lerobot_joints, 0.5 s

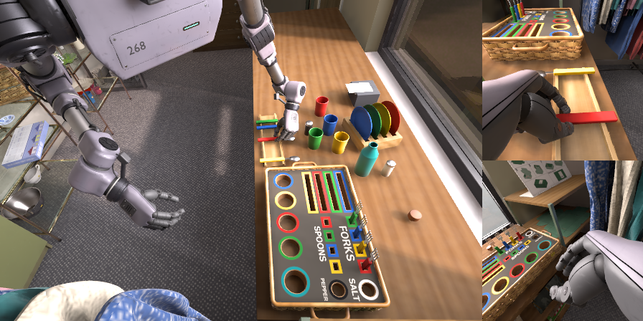R joints -59 3 139 40 -40 15, 177 -156 273, 9 72 -69, 96 -25 -14, 26, tips 15 26 125, 22 67 125, 5 67 125, -13 68 122, -33 68 109. L joints -33 29 37 -57 61 70, 3 391 29, -29 -45 -84, -91 40 10, 6, tips 15 -31 125, 22 -60 126, 5 -44 74, -11 -40 66, -27 -38 59. Torso joints 712. Base. Camera 583 -185 851, -54 34 -77, 62 78 -9
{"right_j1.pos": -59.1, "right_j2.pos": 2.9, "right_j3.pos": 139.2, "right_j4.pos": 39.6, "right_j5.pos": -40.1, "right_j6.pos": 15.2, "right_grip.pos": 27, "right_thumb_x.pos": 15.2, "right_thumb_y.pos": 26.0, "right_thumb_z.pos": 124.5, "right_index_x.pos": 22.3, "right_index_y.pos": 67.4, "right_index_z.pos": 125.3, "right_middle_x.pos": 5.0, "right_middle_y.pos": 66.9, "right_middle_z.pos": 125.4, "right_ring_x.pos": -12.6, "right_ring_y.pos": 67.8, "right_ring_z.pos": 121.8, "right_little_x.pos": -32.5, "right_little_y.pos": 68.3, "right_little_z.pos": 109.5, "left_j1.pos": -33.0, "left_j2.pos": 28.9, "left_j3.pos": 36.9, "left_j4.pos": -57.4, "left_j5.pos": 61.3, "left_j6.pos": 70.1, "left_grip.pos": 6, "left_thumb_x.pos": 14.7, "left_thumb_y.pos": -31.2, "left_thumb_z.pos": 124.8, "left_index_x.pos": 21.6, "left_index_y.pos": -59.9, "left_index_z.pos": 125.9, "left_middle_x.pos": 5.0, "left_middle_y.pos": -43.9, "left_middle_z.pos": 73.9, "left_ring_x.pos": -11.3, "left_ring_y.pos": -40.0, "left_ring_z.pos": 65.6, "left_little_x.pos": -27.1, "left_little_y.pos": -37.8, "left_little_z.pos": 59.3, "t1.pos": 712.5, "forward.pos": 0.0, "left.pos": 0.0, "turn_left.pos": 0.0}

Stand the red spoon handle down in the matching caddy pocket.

{"right_j1.pos": -59.1, "right_j2.pos": 2.9, "right_j3.pos": 139.2, "right_j4.pos": 39.6, "right_j5.pos": -40.2, "right_j6.pos": 15.1, "right_grip.pos": 27, "right_thumb_x.pos": 15.3, "right_thumb_y.pos": 25.6, "right_thumb_z.pos": 124.5, "right_index_x.pos": 22.3, "right_index_y.pos": 67.2, "right_index_z.pos": 125.6, "right_middle_x.pos": 5.0, "right_middle_y.pos": 67.2, "right_middle_z.pos": 125.4, "right_ring_x.pos": -13.0, "right_ring_y.pos": 67.7, "right_ring_z.pos": 121.8, "right_little_x.pos": -32.4, "right_little_y.pos": 68.4, "right_little_z.pos": 109.4, "left_j1.pos": -37.3, "left_j2.pos": 30.4, "left_j3.pos": 43.9, "left_j4.pos": -56.4, "left_j5.pos": 59.3, "left_j6.pos": 73.2, "left_grip.pos": 0, "left_thumb_x.pos": 17.8, "left_thumb_y.pos": -57.4, "left_thumb_z.pos": 114.4, "left_index_x.pos": 19.5, "left_index_y.pos": -35.5, "left_index_z.pos": 114.2, "left_middle_x.pos": 5.0, "left_middle_y.pos": -44.0, "left_middle_z.pos": 68.1, "left_ring_x.pos": -11.4, "left_ring_y.pos": -40.0, "left_ring_z.pos": 60.7, "left_little_x.pos": -27.1, "left_little_y.pos": -37.9, "left_little_z.pos": 54.6, "t1.pos": 712.5, "forward.pos": 0.0, "left.pos": 0.0, "turn_left.pos": 0.0}
